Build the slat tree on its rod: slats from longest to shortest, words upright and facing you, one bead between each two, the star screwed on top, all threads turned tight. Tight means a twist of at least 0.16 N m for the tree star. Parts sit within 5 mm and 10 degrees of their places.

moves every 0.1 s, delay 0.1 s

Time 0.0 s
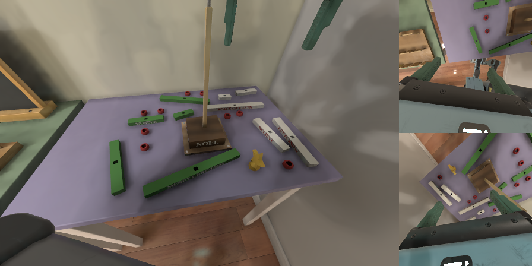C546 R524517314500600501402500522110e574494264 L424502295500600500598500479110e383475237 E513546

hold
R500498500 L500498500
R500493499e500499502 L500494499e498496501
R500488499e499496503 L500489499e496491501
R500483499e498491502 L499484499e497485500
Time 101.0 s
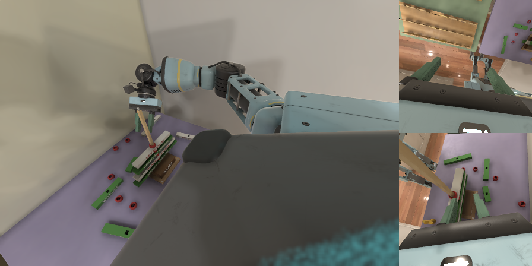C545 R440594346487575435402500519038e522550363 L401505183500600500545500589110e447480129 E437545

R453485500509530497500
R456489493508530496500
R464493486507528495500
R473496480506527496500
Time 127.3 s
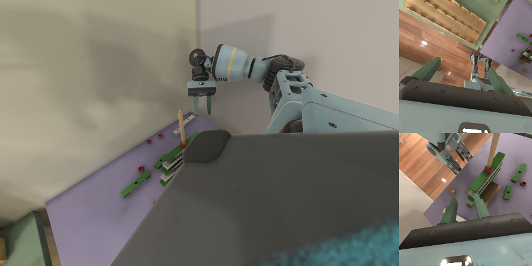C545 R502585360507570429401499489038e564545360 L401505183500600500545500589110e447480129 E437545

hold
hold
R500500500
hold
B499502500
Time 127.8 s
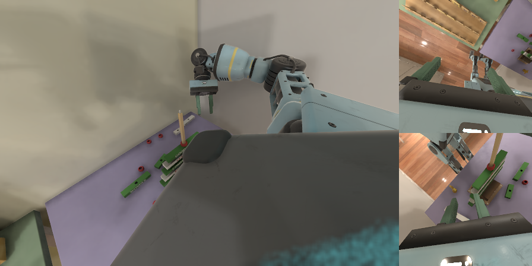C545 R503585361508570429401499489038e565545360 L401505183500600500545500589110e448480129 E437545

B496509500
B492517500
B488524500
B487528500
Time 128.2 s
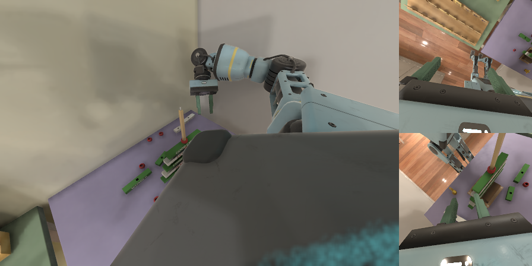C545 R503585361508570429401499489038e565545361 L402505183500600500545500589110e448480130 E437545

B487528499
B489523499
B492515500
B497507500
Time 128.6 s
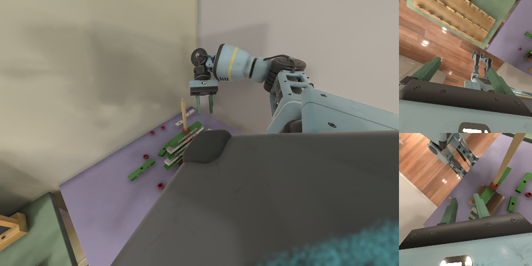C545 R503585362508570429401500489038e565546361 L401505183500600501545500589110e448480131 E437545

hold
hold
hold
hold
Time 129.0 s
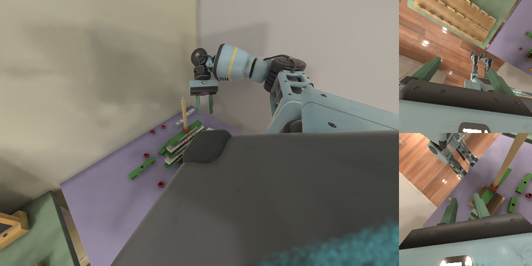C545 R503585361508570429401500489038e565545359 L401505183500600500545500589110e448480129 E437545

hold
hold
hold
R500498500 L500497500
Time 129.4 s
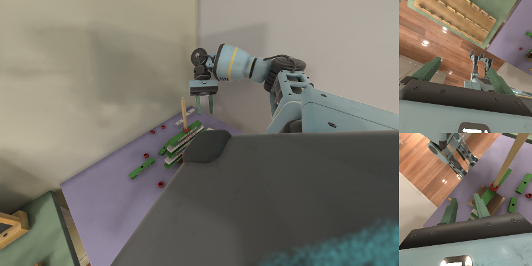C545 R503585361508570429401499489038e565545360 L401505183500600500545500589110e448480129 E437545

R500490500e501494500 L502490499e501493498
R500481500501500501500e501487499 L503481499500500501500e502484497
R500475500e501483499 L502474499e503477498
R500474500e500483499 L501474499501500500500e503476500
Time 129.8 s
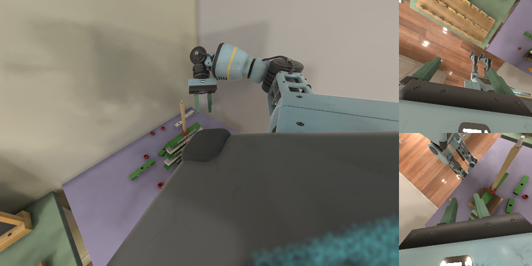C545 R501584362507571430401499489038e563548361 L400504184499600500545500589110e446482130 E437545

R500477500e499484499 L500477500e503477500
R500482500e499487499 L499483501e501478501
R500490500e498488498 L497491502499500499500e499480500
R500500500499500499500e498494499 L496500502e496490500
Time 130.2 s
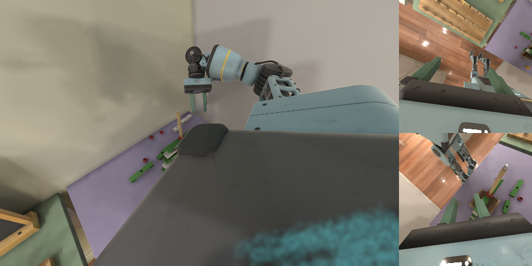C545 R496585365507571430401499489038e558552363 L395505186499600501545499589110e442482133 E437545

hold
hold
hold
hold
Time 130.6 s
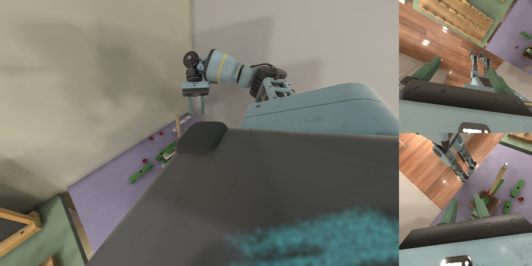C545 R495588366508570429401500488038e556553363 L393508187500600500545500589110e440482133 E437545

R500501502502506500500
R499503504504514500500
R499504505506521500500
R499504507507526499500
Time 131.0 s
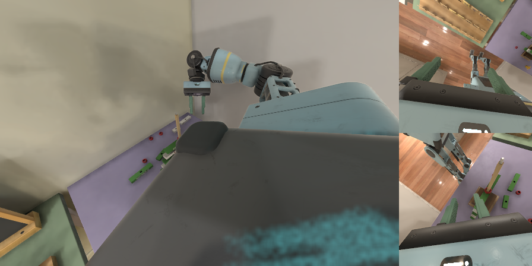C545 R495589367498573432400500502038e559551362 L393508187500600500545500589110e440482133 E437545

R499505508508529499500
R499506509508529498500
R500506509507529497500
R501508510506530497500
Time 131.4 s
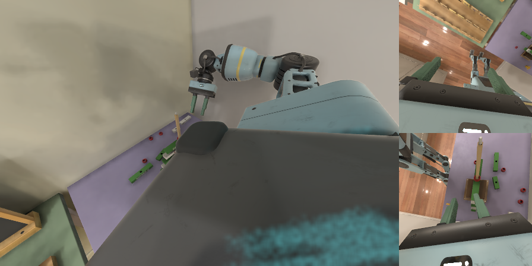C545 R494592371474581447410500544038e571543357 L393508187500600500545500589110e440482133 E437545

R504511510504530497500e523484484
R506515509503530498500
R507519509501530500500
R510522509499531501500
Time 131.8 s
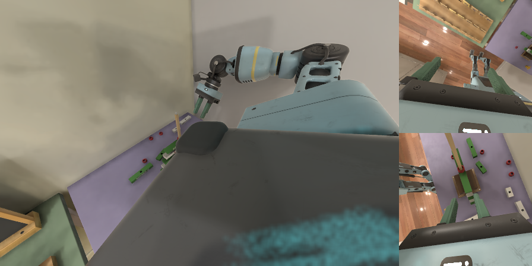C545 R496597374457585468439499579038e581535351 L393508187500600500545500589110e440482133 E437545

R511525510499531502500
R513528510499530503500
R515530510500530504500
R518531511500530504500
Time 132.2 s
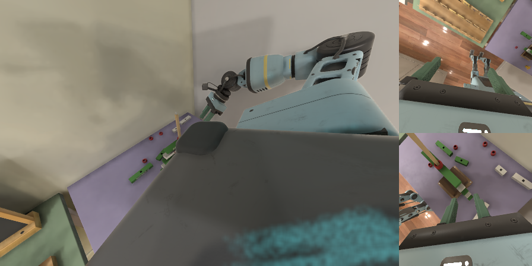C545 R502609379444582489481500598038e587529344 L393508187500600500545500589110e440482133 E437545

R521533513500531503500
R524536514501530502500
R525539514501529502500
R525541512501526501500
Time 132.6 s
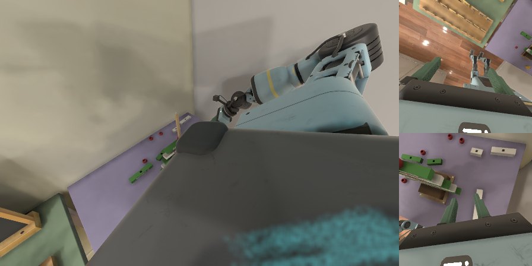C545 R512624384442580516526499597038e588526342 L393508187500600501545500589110e440482133 E437545

R520538510501520501500
R514534507501513500500
R507525504500507500500
R503517501500503500500
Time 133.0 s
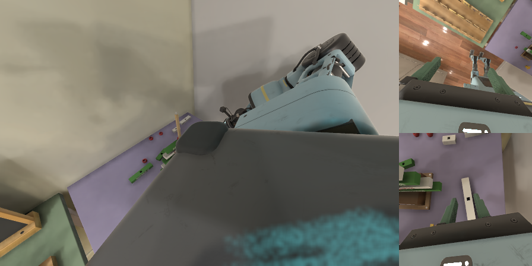C545 R519640387447579532550499586038e584531347 L393508187500600500545500589110e440482133 E437545

R501508501
R500503500
hold
hold
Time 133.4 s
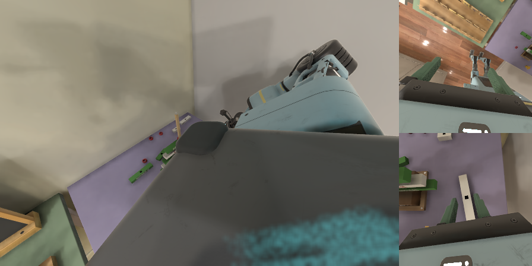C545 R520643388448579533552499586038e583534349 L393508187500600501545500589110e440482133 E437545

R500508500
R500516500
R500519500
R500519500
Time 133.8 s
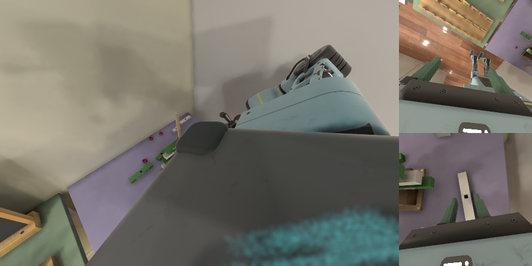C545 R520648388448579533552499586038e583537350 L393508187500600500545500589110e440482133 E437545

R500517500
R500514500
R501509500
R500506500
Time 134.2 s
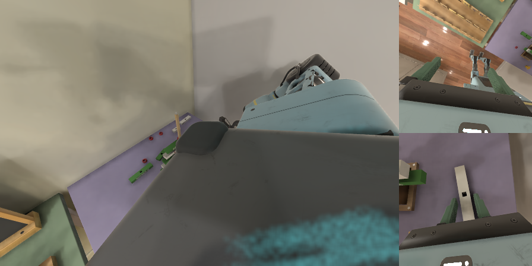C545 R520655387448579532551499586038e581543352 L393508187500600500545500589110e440482133 E437545

hold
R500501500500500500474
hold
hold
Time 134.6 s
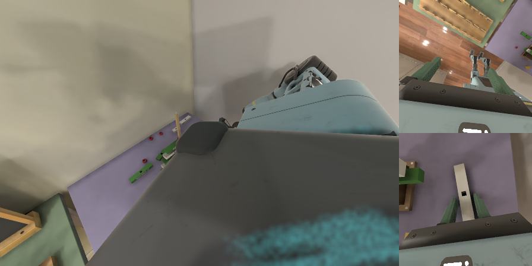C545 R520656387448579532551499586031e580544352 L393508187500600500545500589110e440482133 E437545

hold
R500497500
R500486500
R500471499500499500500
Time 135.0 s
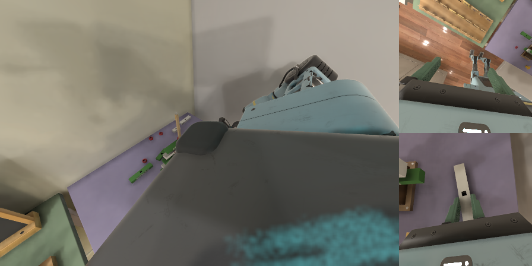C545 R520655387448579532551499586025e580544352 L393508187500600500545500589110e440482133 E437545

R499454496500495500500
R497442494500491500500
R495437489500485500500
R494437484500479500500
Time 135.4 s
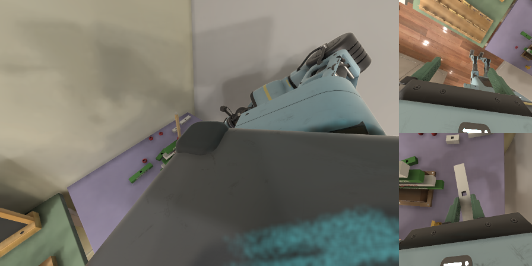C545 R519633386445579527543499590025e586531346 L393508187500600500545500589110e440482133 E437545

R493438479500474500500 L500500500
R493440474499471500500
R492444469499469500500
R492447466499468501500
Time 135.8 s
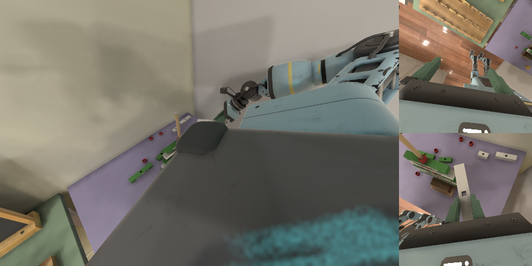C545 R516607376440580504505499600025e598525330 L393508187500600500545500589110e440482133 E437545

R490449465499468501500
R486451466499468501500
R478452468499468501500
R470454471499470501500
